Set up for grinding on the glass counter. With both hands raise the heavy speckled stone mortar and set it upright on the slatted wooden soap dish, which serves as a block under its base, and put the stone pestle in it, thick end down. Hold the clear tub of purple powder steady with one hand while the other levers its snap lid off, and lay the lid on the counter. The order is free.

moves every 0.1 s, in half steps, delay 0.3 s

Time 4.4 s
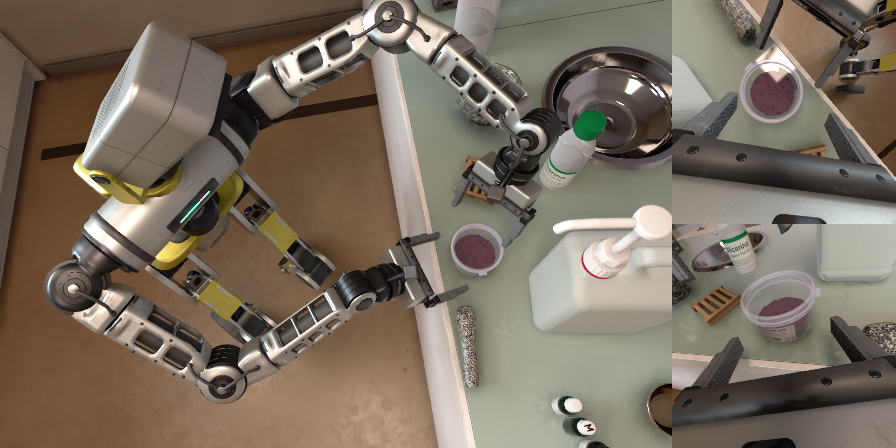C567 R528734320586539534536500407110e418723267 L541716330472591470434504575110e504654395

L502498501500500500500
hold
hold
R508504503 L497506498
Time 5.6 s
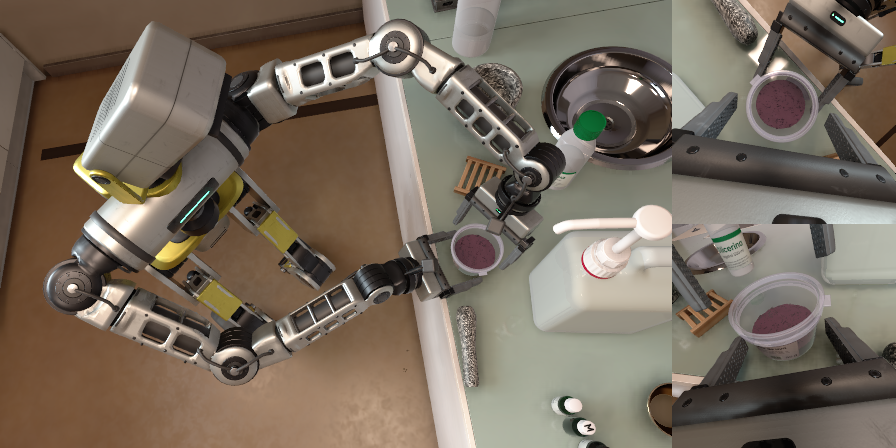C567 R538738323586539533536500407097e425720275 L540723324471593476437500578110e506656386

L500520500
L500516500
L500510500
hold
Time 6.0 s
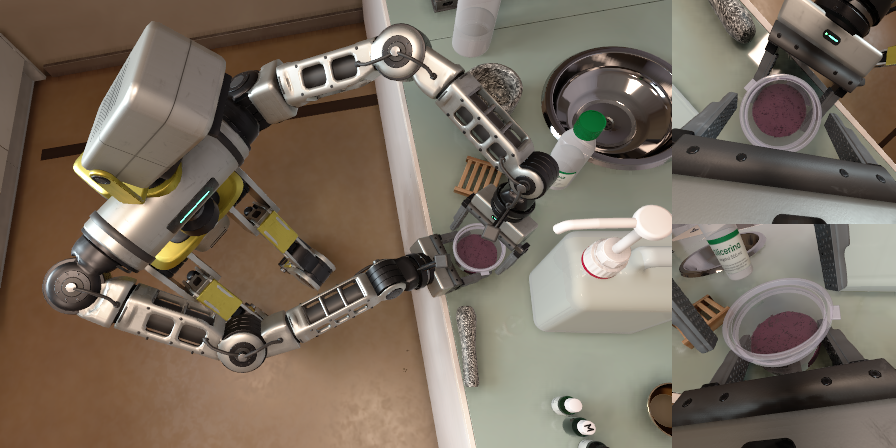C567 R542738325586539533536500407078e428717279 L539728323471593477437500578110e507658386

R500502500500500500493
R500502500500500500504 L500500500500498500467
hold
L499500502500500500500
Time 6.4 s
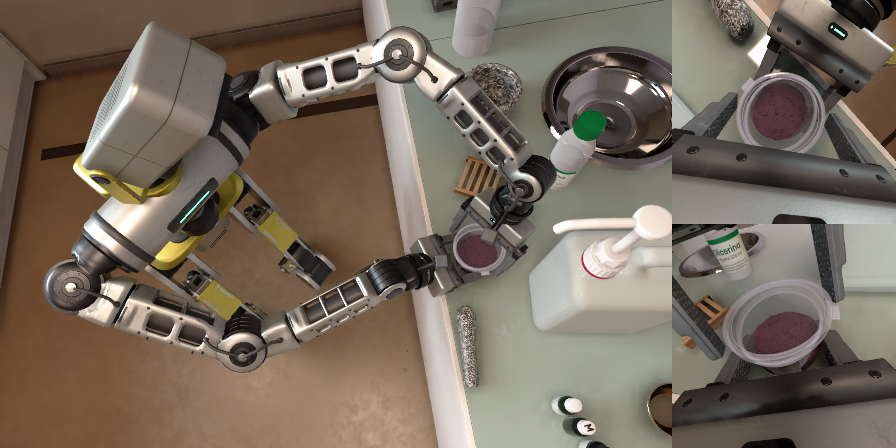C567 R542738325586539533536500407074e428717279 L539730323471593476437500578110e507659386

hold
hold
hold
L500496500496500499500
L500494500492500497500
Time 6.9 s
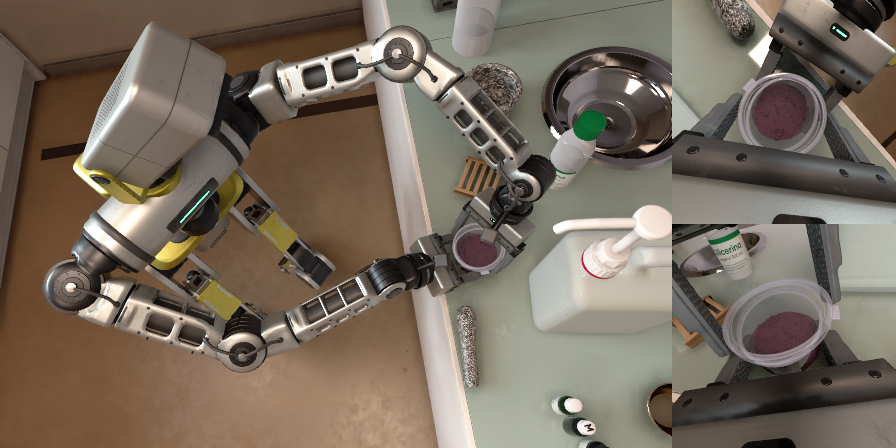C567 R542738325586539533536500407073e428717279 L539730323471593476437500577099e507659386

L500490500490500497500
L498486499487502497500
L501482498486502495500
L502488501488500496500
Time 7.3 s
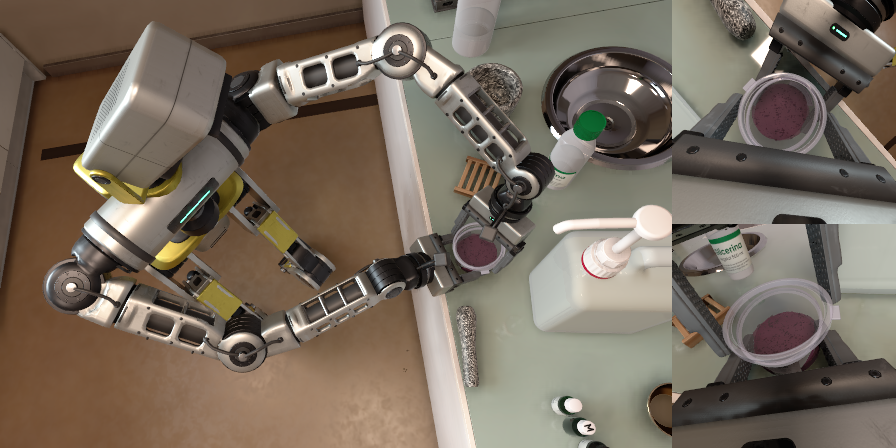C567 R542738325586538533536498407073e428717279 L539730324472592474436503577099e507659387

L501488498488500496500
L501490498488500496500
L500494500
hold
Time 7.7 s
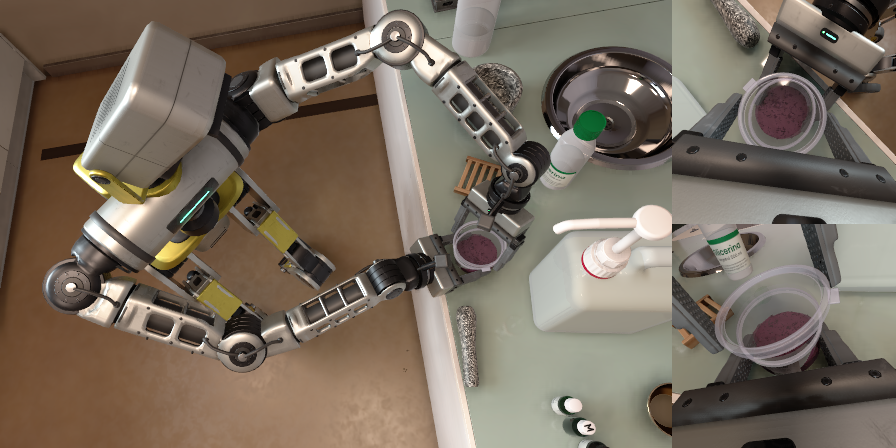C567 R542738325586539533536500407073e428717279 L539727323475590465437512577100e506658393

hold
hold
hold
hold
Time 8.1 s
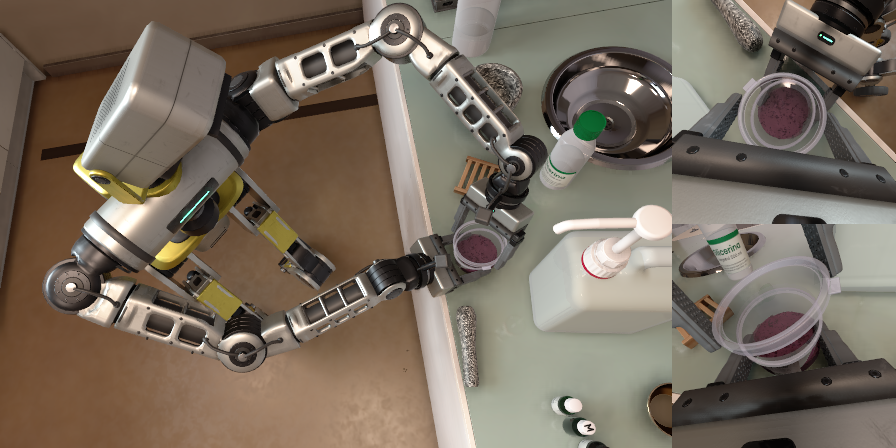C567 R542738325586539533536500407073e428717279 L539726323476589461437516576100e506658396

hold
hold
hold
hold
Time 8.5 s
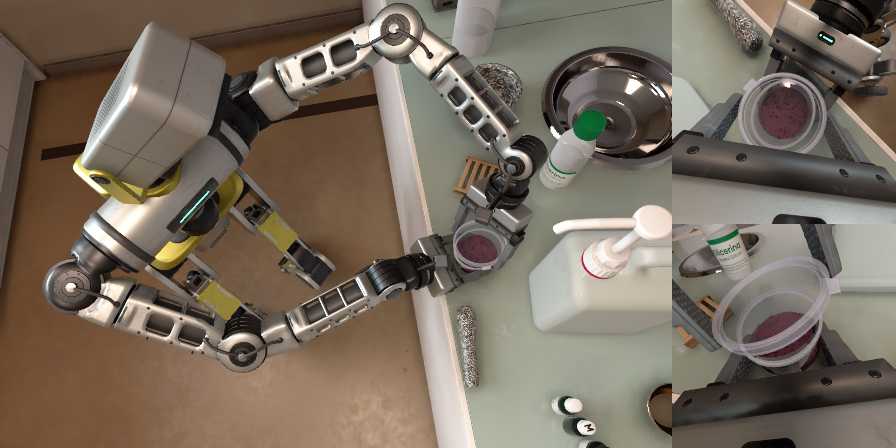C567 R542738325586539533536500407073e428717279 L539726323476589462437516576099e506658396

hold
hold
hold
hold
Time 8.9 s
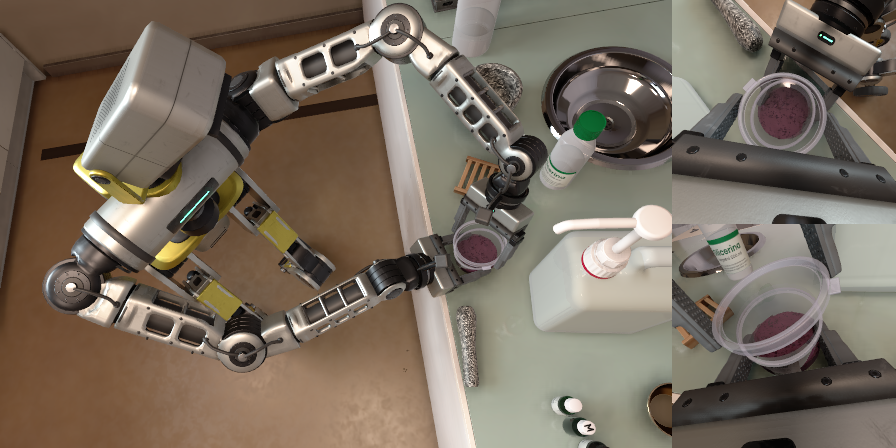C567 R542738325586539533536500407073e428717279 L539726323476589462437516576099e506658396

hold
hold
hold
hold
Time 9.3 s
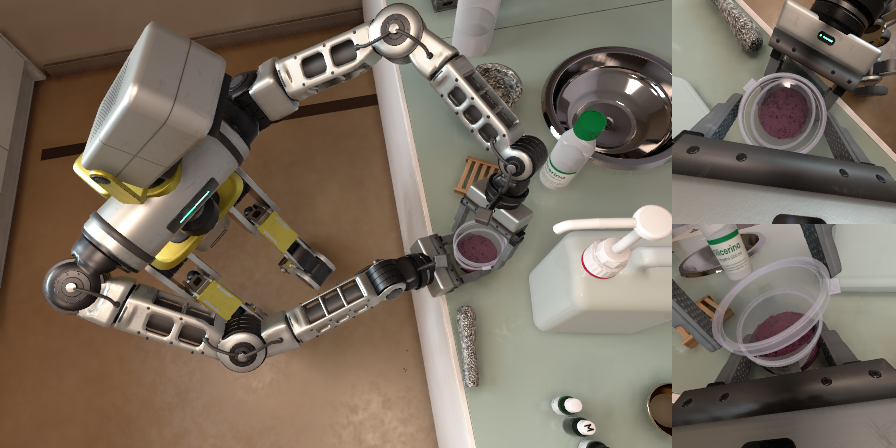C567 R542738325586539533536500407073e428717279 L539726323476589462437516576099e506658396

hold
hold
hold
hold
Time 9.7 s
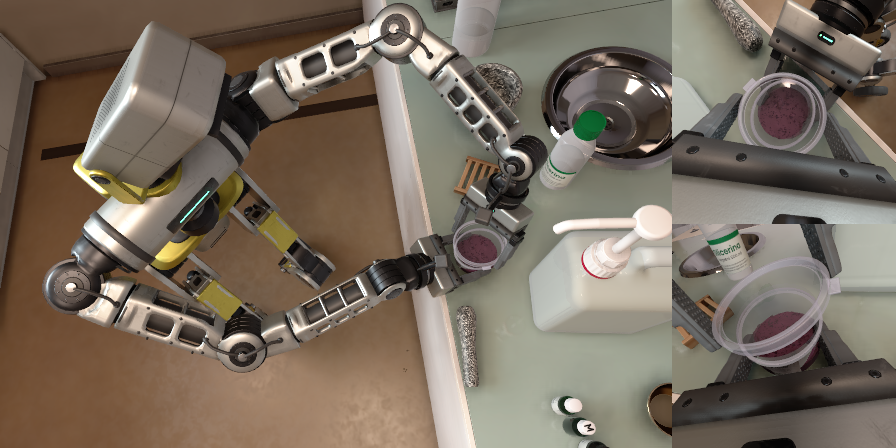C567 R542738325586539533536500407073e428717279 L539726323476589462437516576099e506658396

hold
hold
hold
hold
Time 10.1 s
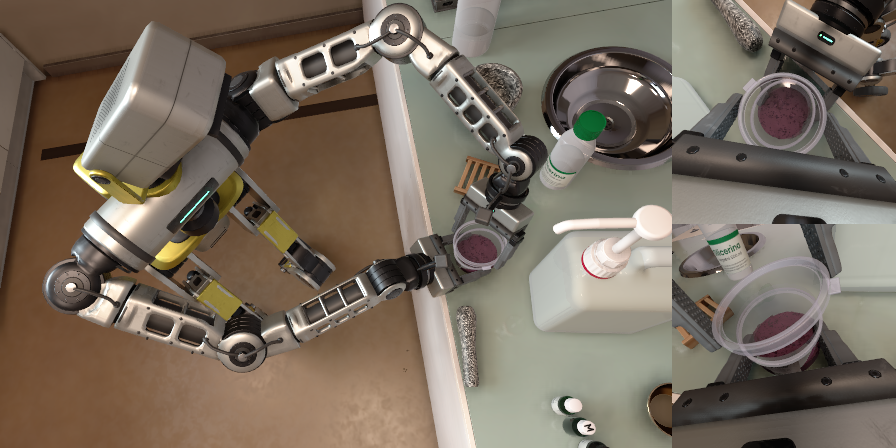C567 R542738325586539533536500407073e428717279 L539726323476589462437516576099e506658396

hold
hold
hold
hold
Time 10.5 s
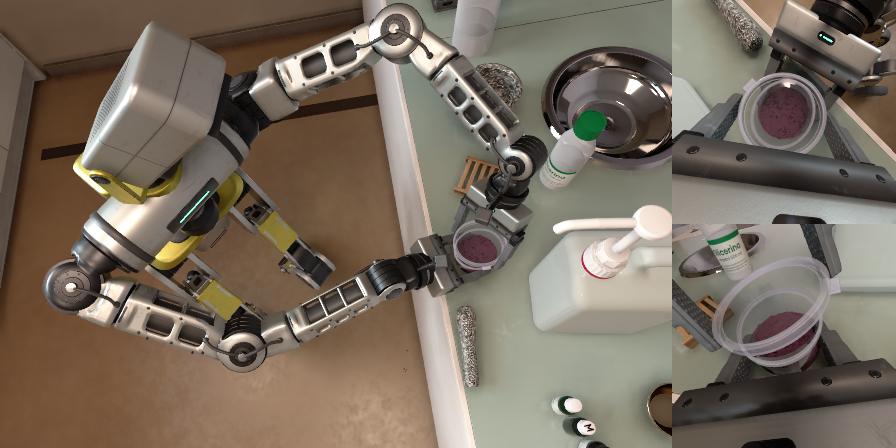C567 R542738325586539533536500407073e428717279 L539726323476589462437516576099e506658396

hold
hold
hold
hold
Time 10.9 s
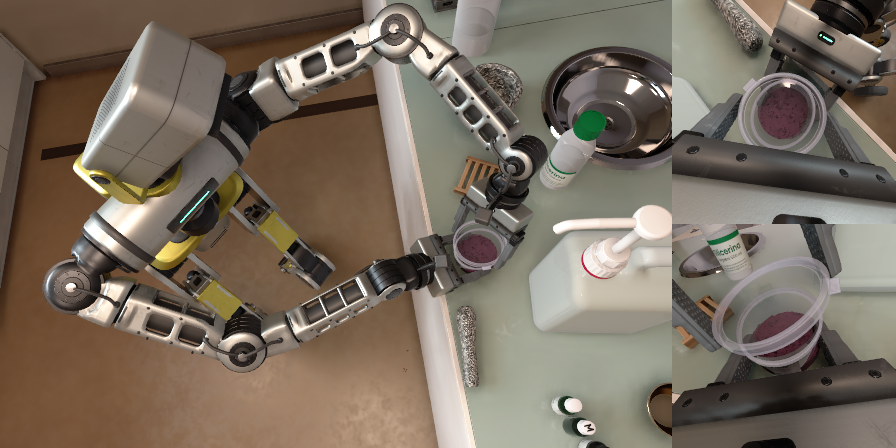C567 R542738325586539533536500407073e428717279 L539726323476589462437516576099e506658396

hold
hold
hold
hold
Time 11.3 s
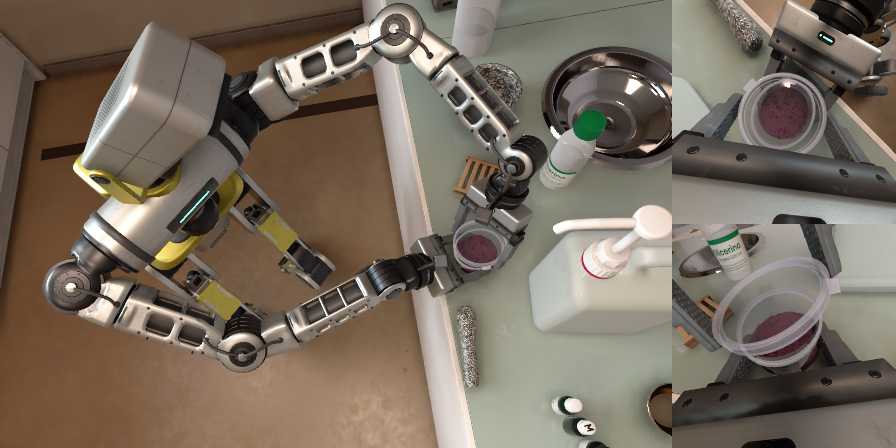C567 R542738325586539533536500407073e428717279 L539726323476589462437516576099e506658396

hold
hold
hold
hold
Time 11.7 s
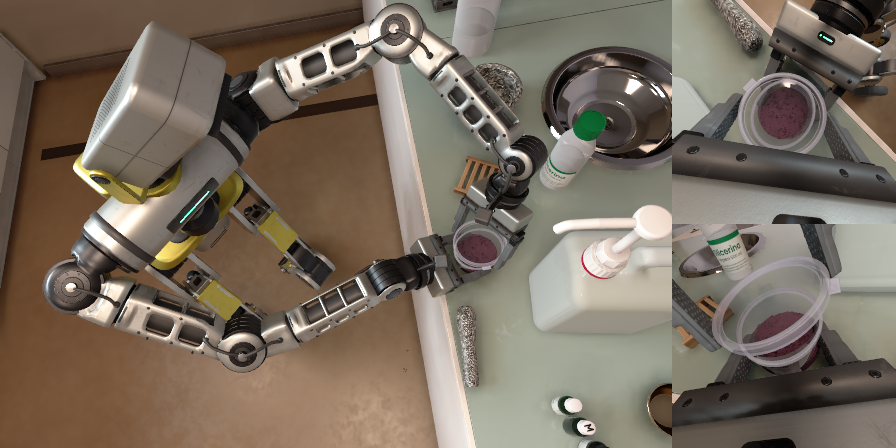C567 R542738325586539533536500407073e428717279 L539726323476589462437516576099e506658396

hold
hold
hold
hold
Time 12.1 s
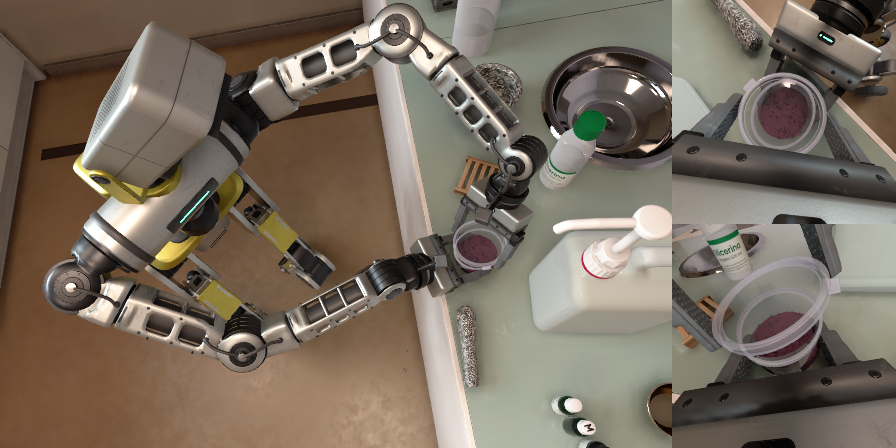C567 R542738325586539533536500407073e428717279 L539726323476589462437516576099e506658396

hold
hold
hold
hold
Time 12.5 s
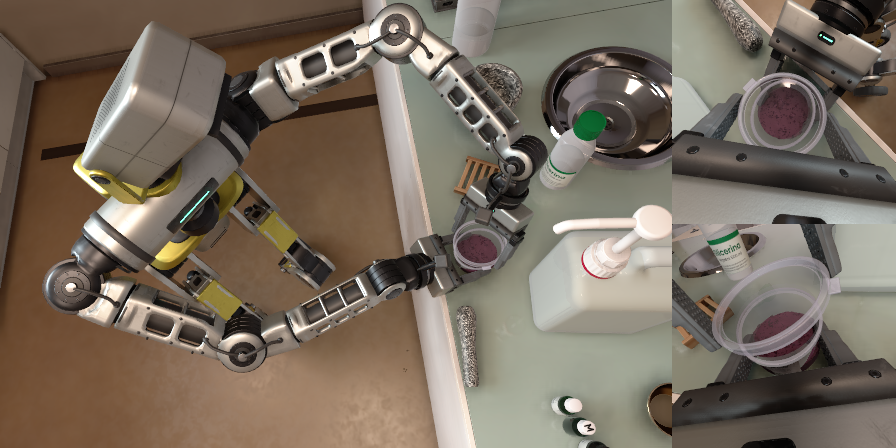C567 R542738325586539533536500407073e428717279 L539726323476589462437516576099e506658396

hold
hold
hold
hold
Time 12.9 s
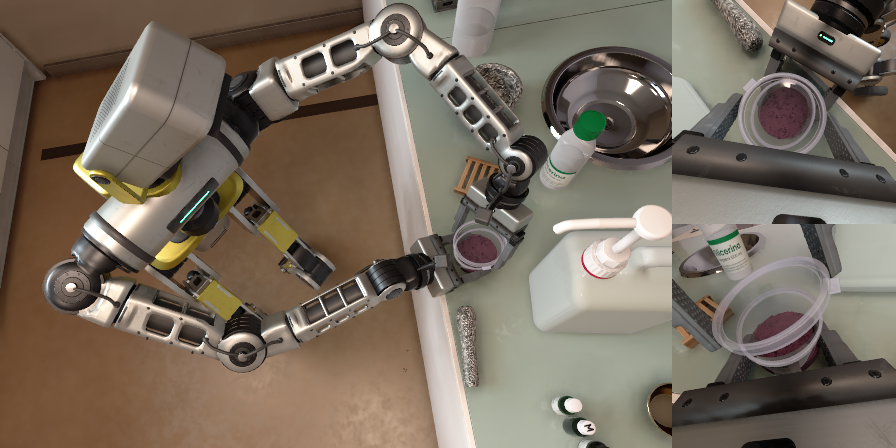C567 R542738325586539533536500407073e428717279 L539726323476589462437516576099e506658396

hold
hold
hold
hold
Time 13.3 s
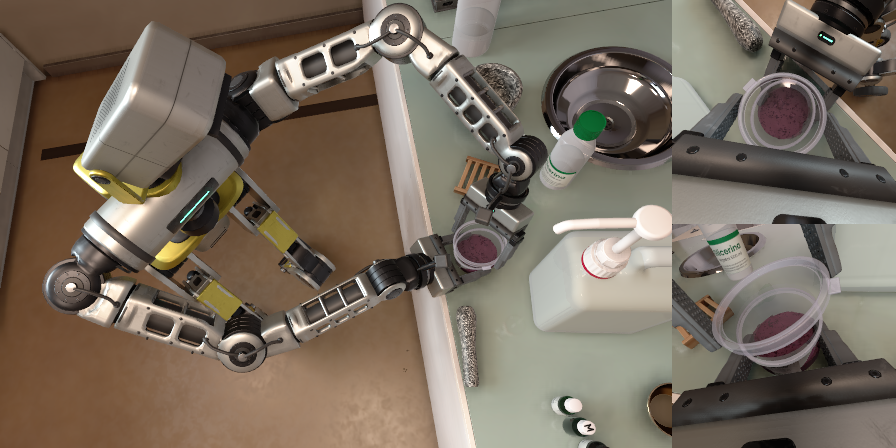C567 R542738325586539533536500407073e428717279 L539726323476589462437516576099e506658396

hold
hold
hold
hold
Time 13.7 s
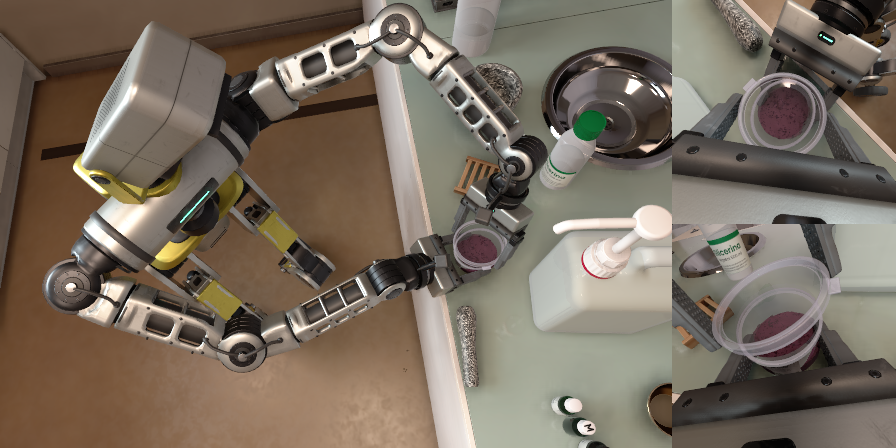C567 R542738325586539533536500407073e428717279 L539726323476589462437516576099e506658396

hold
hold
hold
hold
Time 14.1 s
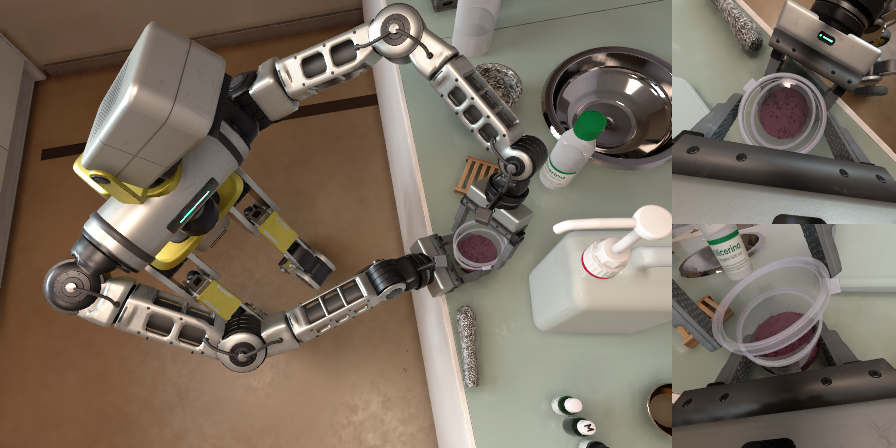C567 R542738325586539533536500407073e428717279 L539726323476589462437516576099e506658396

hold
hold
hold
hold
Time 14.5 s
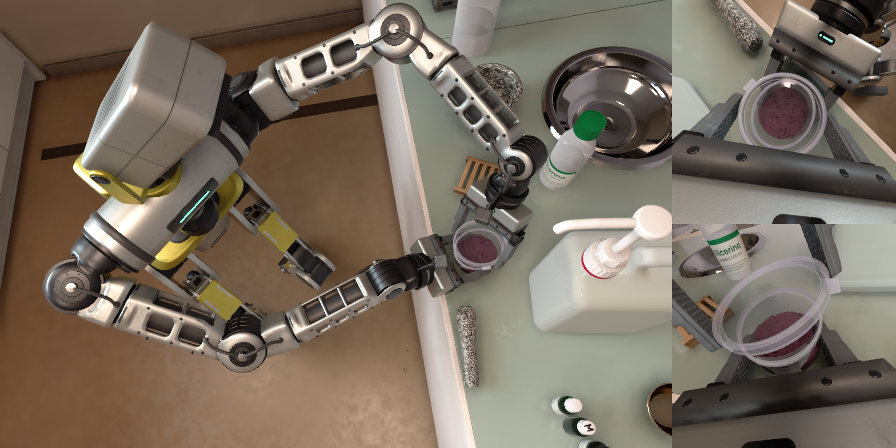C567 R542738325586539533536500407073e428717279 L539726323476589462437516576099e506658396

hold
hold
hold
hold
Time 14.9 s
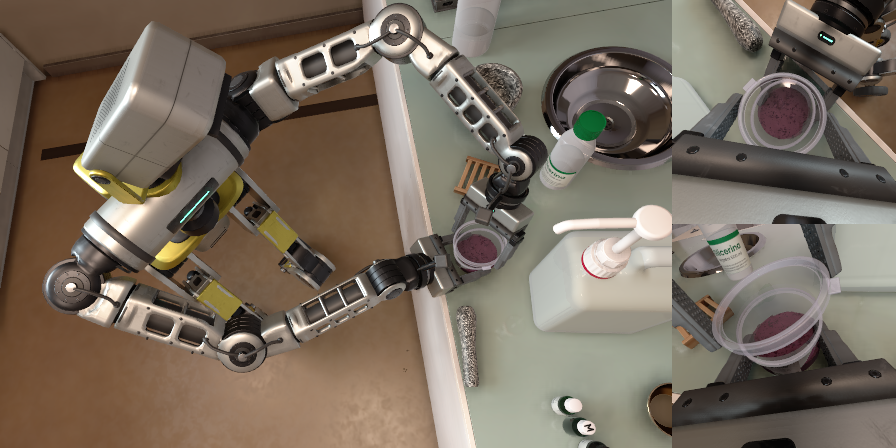C567 R542738325586539533536500407073e428717279 L539726323476589462437516576099e506658396

hold
hold
hold
hold
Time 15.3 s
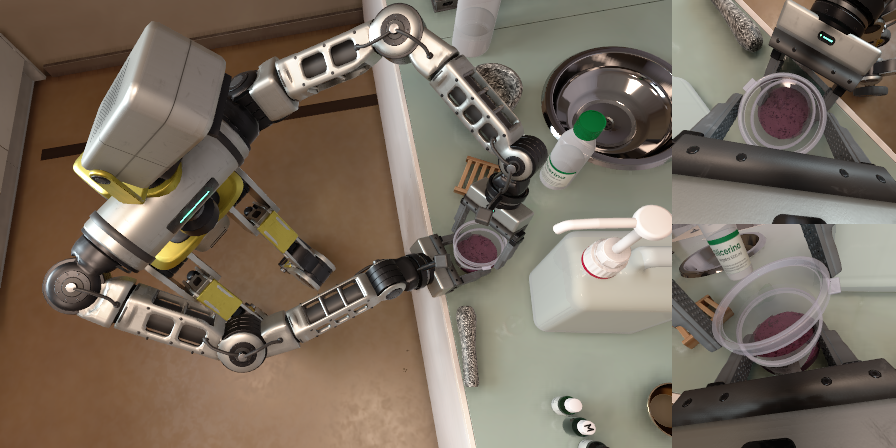C567 R542738325586539533536500407073e428717279 L539726323476589462437516576099e506658396

hold
hold
hold
hold
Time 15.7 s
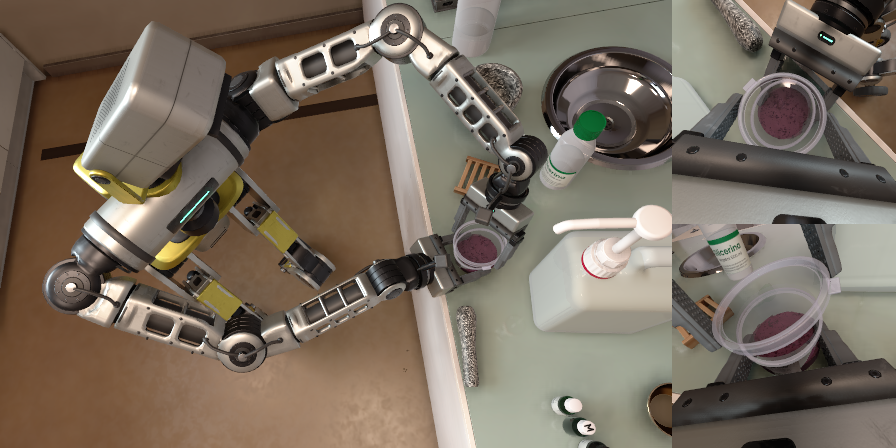C567 R542738325586539533536500407073e428717279 L539726323476589462437516576099e506658396

hold
hold
hold
hold
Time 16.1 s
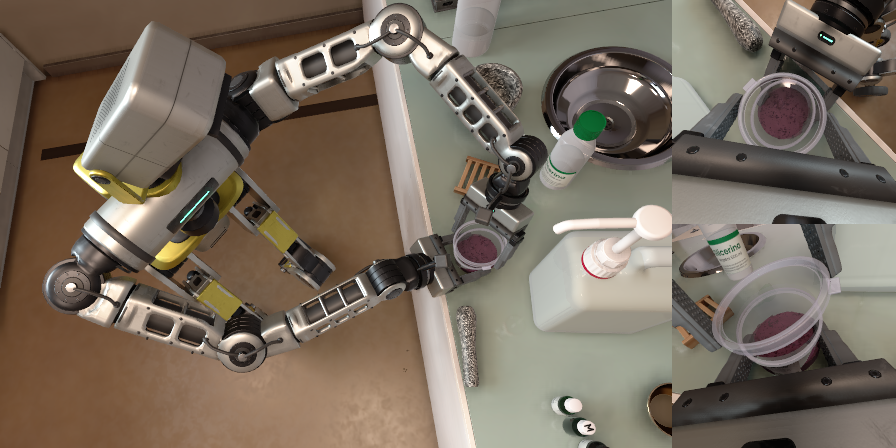C567 R542738325586539533536500407073e428717279 L539726323476589462437516576099e506658396

hold
hold
hold
hold
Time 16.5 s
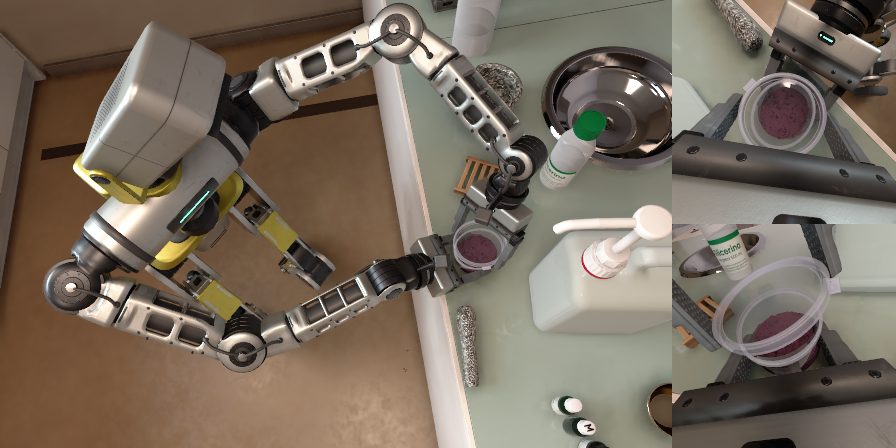C567 R542738325586539533536500407073e428717279 L539726323476589462437516576099e506658396

hold
hold
hold
hold
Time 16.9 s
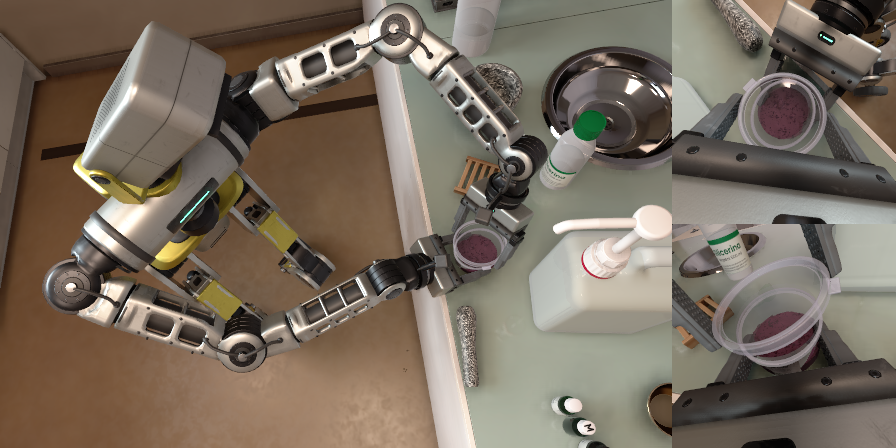C567 R542738325586539533536500407073e428717279 L539726323476589462437516576099e506658396

hold
hold
hold
hold
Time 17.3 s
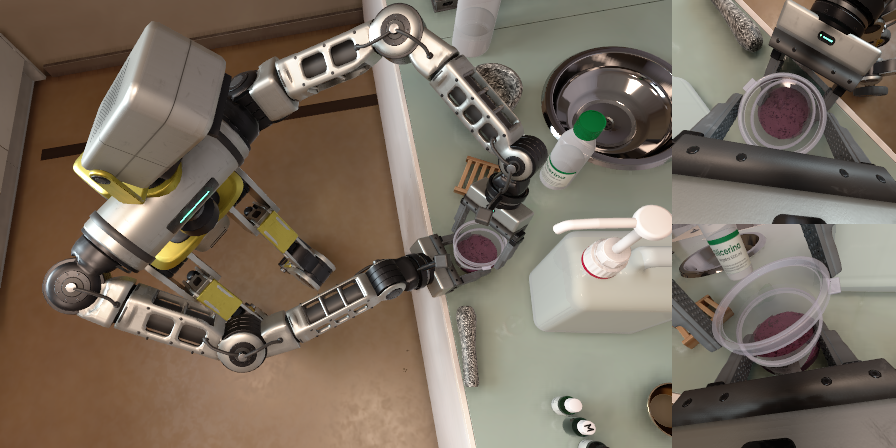C567 R542738325586539533536500407073e428717279 L539726323476589462437516576099e506658396

hold
hold
hold
hold
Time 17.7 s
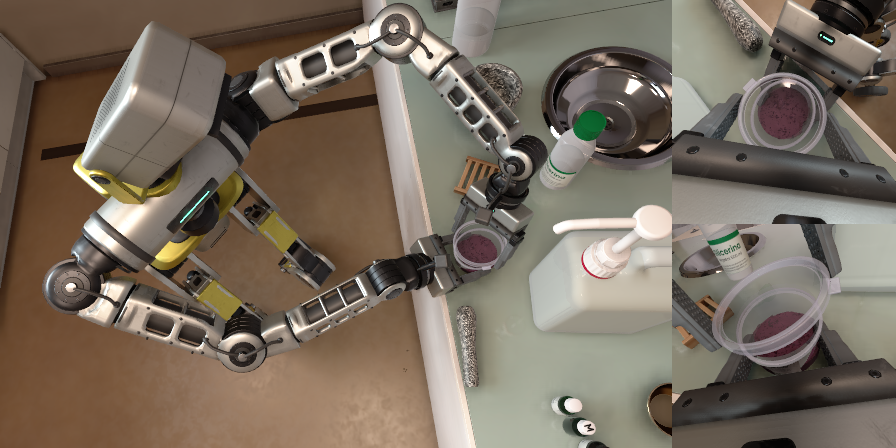C567 R542738325586539533536500407073e428717279 L539726323476589462437516576099e506658396

hold
hold
hold
hold
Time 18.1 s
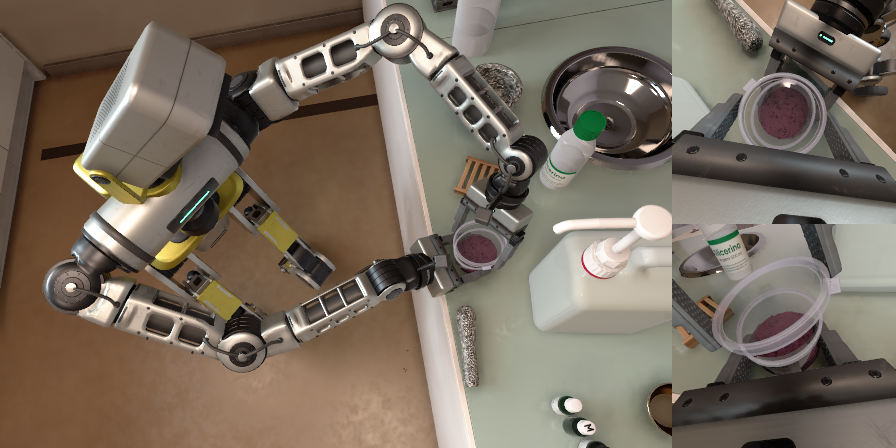C567 R542738325586539533536500407073e428717279 L539726323476589462437516576099e506658396

hold
hold
hold
hold
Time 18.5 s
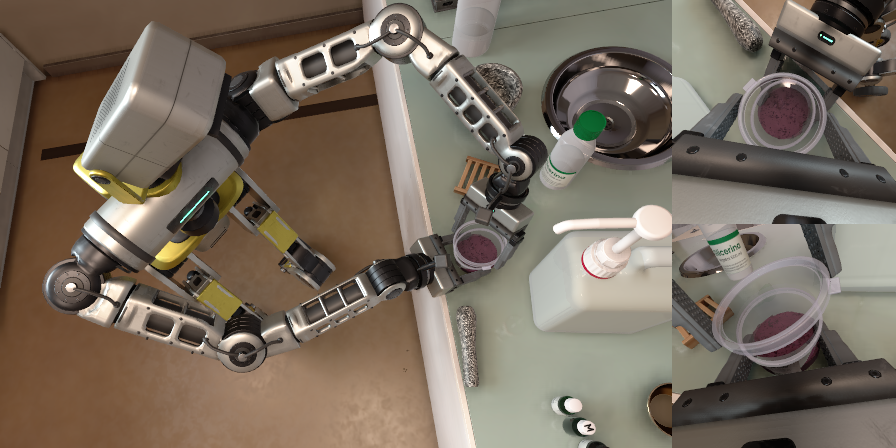C567 R542738325586539533536500407073e428717279 L539726323476589462437516576099e506658396

hold
hold
hold
hold
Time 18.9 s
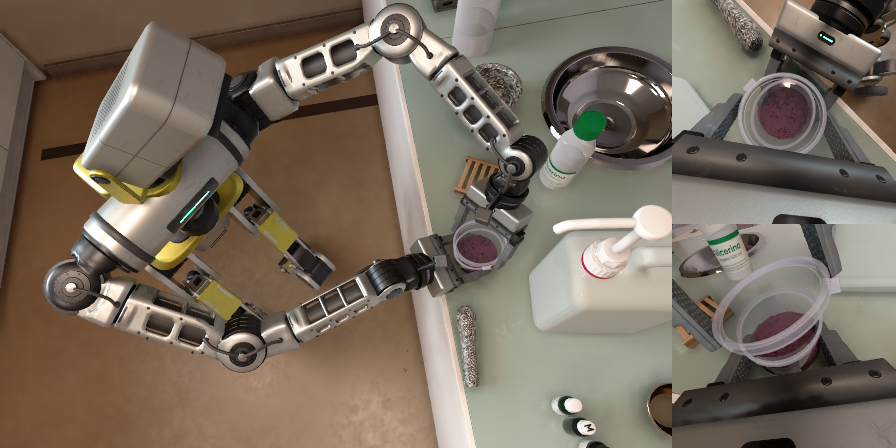C567 R542738325586539533536500407073e428717279 L539726323476589462437516576099e506658396

hold
hold
hold
hold
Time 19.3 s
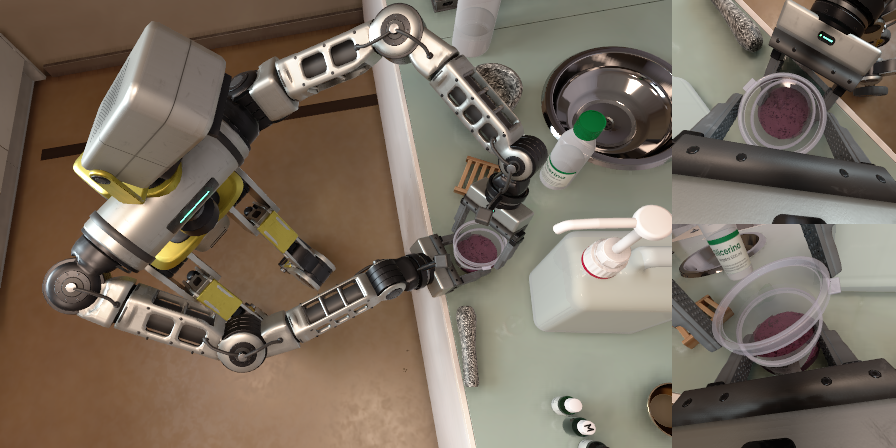C567 R542738325586539533536500407073e428717279 L539726323476589462437516576099e506658396

hold
hold
hold
hold
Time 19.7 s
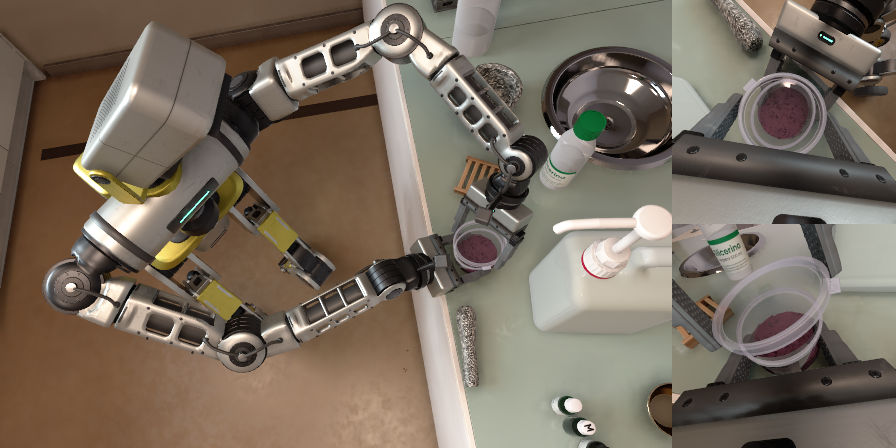C567 R542738325586539533536500407073e428717279 L539726323476589462437516576099e506658396

hold
hold
hold
hold
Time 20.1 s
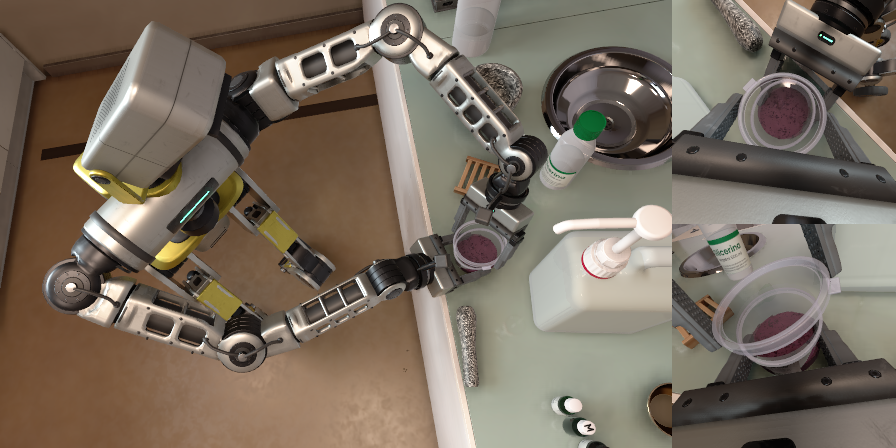C567 R542738325586539533536500407073e428717279 L539726323476589462437516576099e506658396

hold
hold
hold
hold
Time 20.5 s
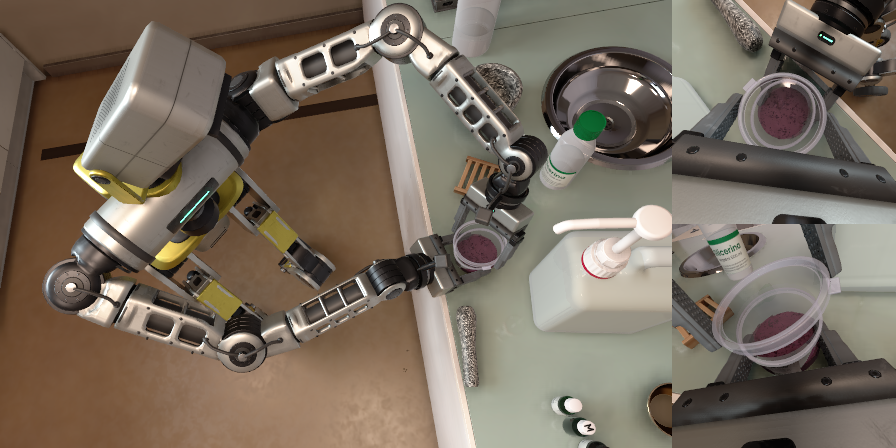C567 R542738325586539533536500407073e428717279 L539726323476589462437516576099e506658396

hold
hold
hold
hold
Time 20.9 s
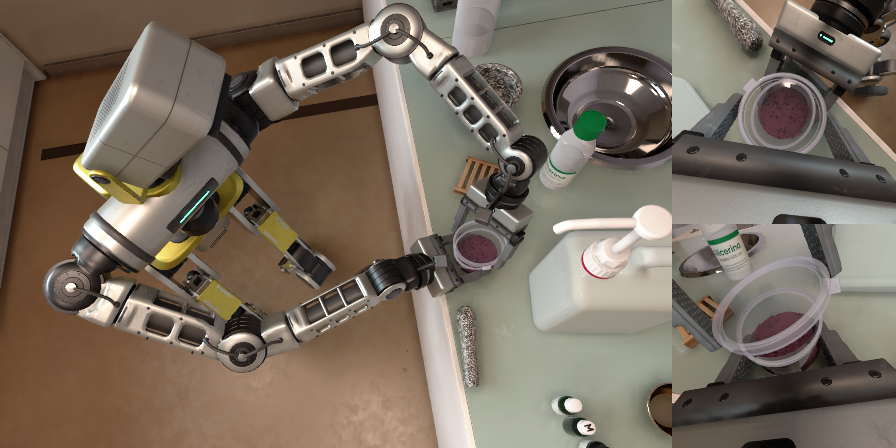C567 R542738325586539533536500407073e428717279 L539726323476589462437516576099e506658396

hold
hold
hold
hold
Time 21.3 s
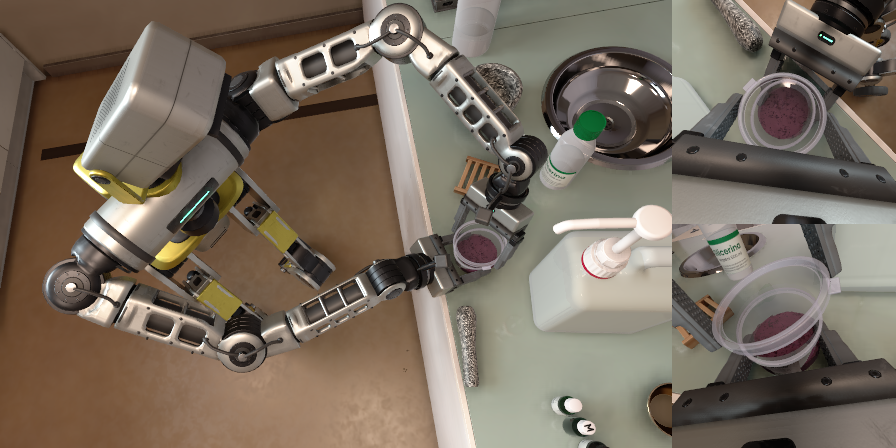C567 R542738325586539533536500407073e428717279 L539726323476589462437516576099e506658396

hold
hold
hold
hold
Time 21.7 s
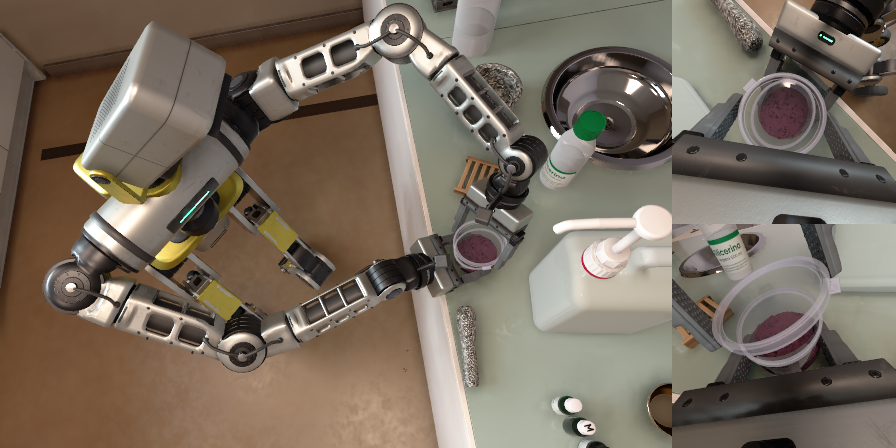C567 R542738325586539533536500407073e428717279 L539726323476589462437516576099e506658396

hold
hold
hold
hold
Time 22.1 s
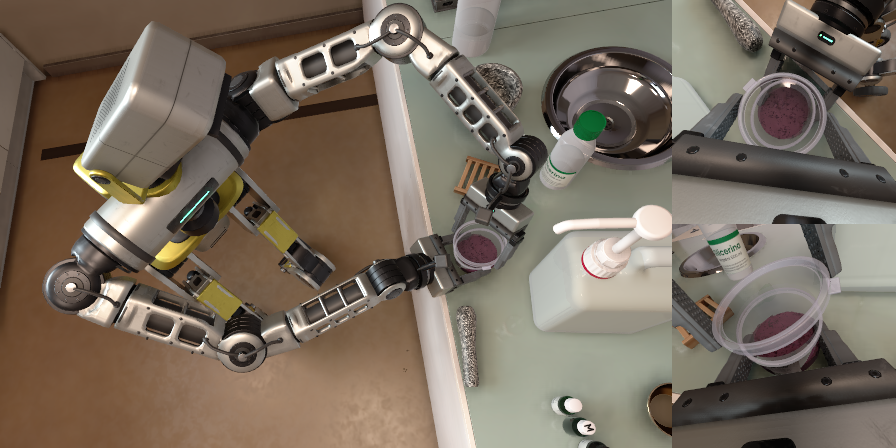C567 R542738325586539533536500407073e428717279 L539726323476589462437516576099e506658396

hold
hold
hold
hold
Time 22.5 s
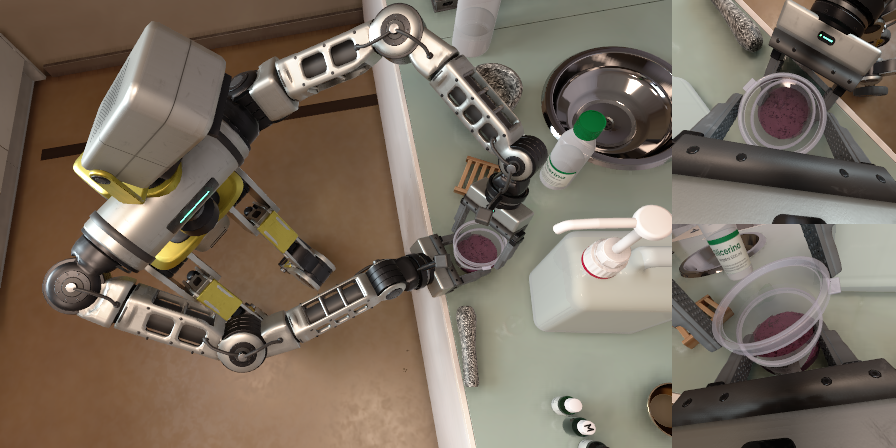C567 R542738325586539533536500407073e428717279 L539726323476589462437516576099e506658396

hold
hold
hold
hold
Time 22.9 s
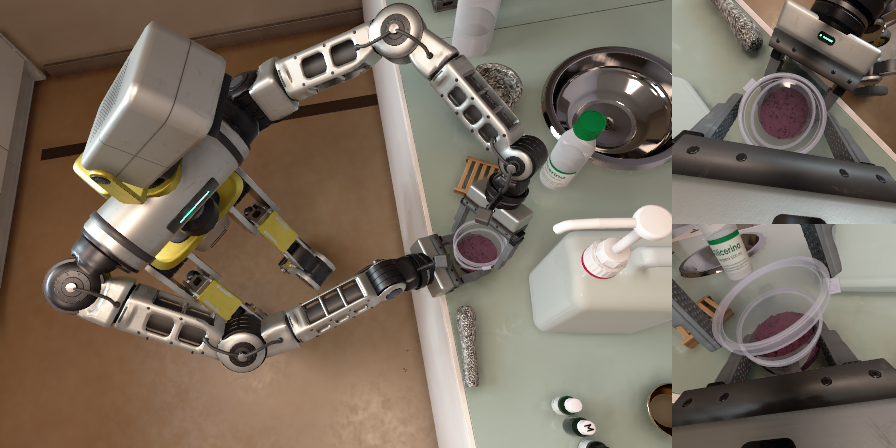C567 R542738325586539533536500407073e428717279 L539726323476589462437516576099e506658396

hold
hold
hold
hold
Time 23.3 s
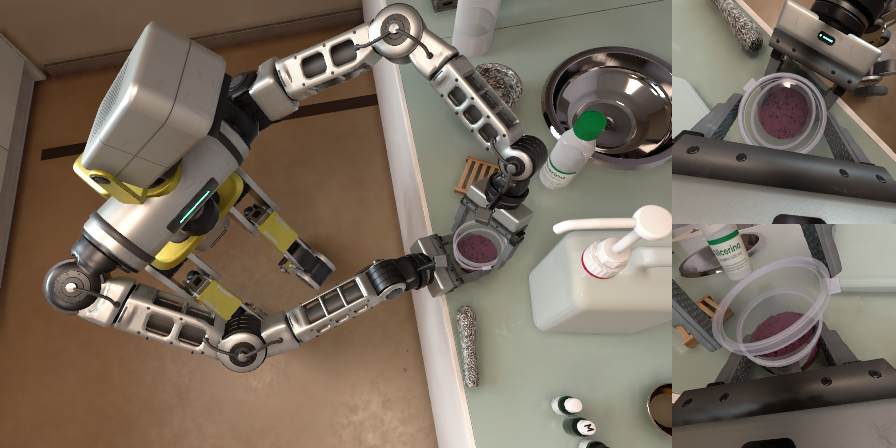C567 R542738325586539533536500407073e428717279 L539726323476589462437516576099e506658396

hold
hold
hold
hold
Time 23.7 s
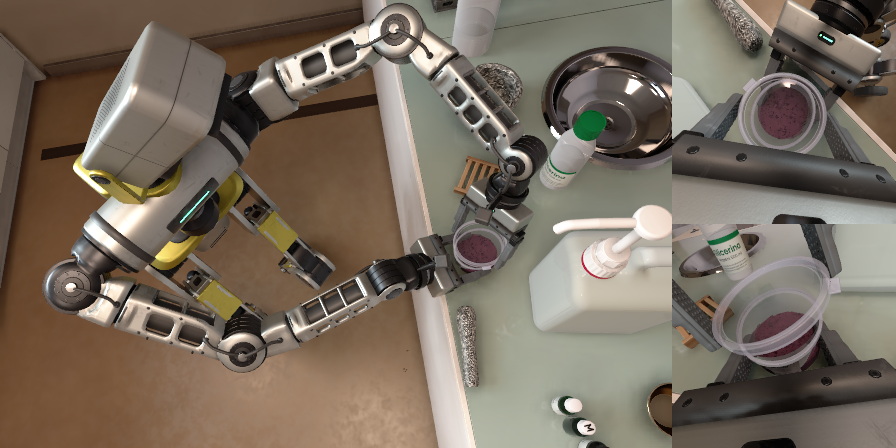C567 R542738325586539533536500407073e428717279 L539726323476589462437516576099e506658396

hold
hold
hold
hold
